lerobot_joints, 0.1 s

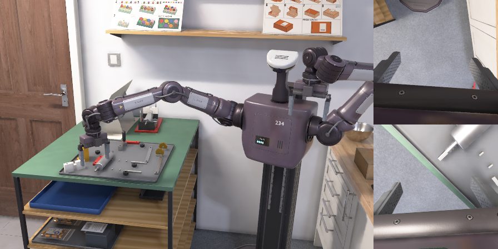R joints -55 139 -11 43 -37 70 32, 506 -660 94, 0 -1 -100, -95 30 0, 110. L joints 8 147 29 111 82 114 -62, 260 170 383, 0 -1 -100, 0 100 -1, 110. Torso joints 631. Base. Camera 1585 447 779, -81 -48 -33, -51 86 2
{"right_j1.pos": -54.7, "right_j2.pos": 139.4, "right_j3.pos": -11.4, "right_j4.pos": 42.8, "right_j5.pos": -37.0, "right_j6.pos": 69.8, "right_j7.pos": 31.8, "right_grip.pos": 100, "left_j1.pos": 7.8, "left_j2.pos": 146.7, "left_j3.pos": 28.9, "left_j4.pos": 111.1, "left_j5.pos": 82.1, "left_j6.pos": 114.4, "left_j7.pos": -62.1, "left_grip.pos": 100, "t1.pos": 631.3, "forward.pos": 0.0, "left.pos": 0.0, "turn_left.pos": 0.0}

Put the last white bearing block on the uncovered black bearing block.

{"right_j1.pos": -53.8, "right_j2.pos": 139.5, "right_j3.pos": -11.6, "right_j4.pos": 43.7, "right_j5.pos": -37.5, "right_j6.pos": 69.4, "right_j7.pos": 31.6, "right_grip.pos": 99, "left_j1.pos": 8.3, "left_j2.pos": 146.2, "left_j3.pos": 28.7, "left_j4.pos": 111.5, "left_j5.pos": 81.8, "left_j6.pos": 114.6, "left_j7.pos": -62.3, "left_grip.pos": 100, "t1.pos": 631.3, "forward.pos": 17.1, "left.pos": -44.4, "turn_left.pos": -1.6}
